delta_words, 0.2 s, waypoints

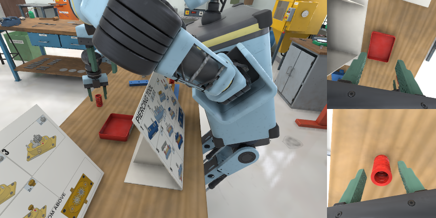R -314 492 810, 0 100 0, 92 0 39, 59. L -174 219 540, 1 100 0, -99 1 11, 54. Base. Camera 1380, 3 56 83, 100 -5 0

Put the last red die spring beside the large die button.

R down 3 tipaway 0 close 42 L right 0 tipaway 0 B499500500
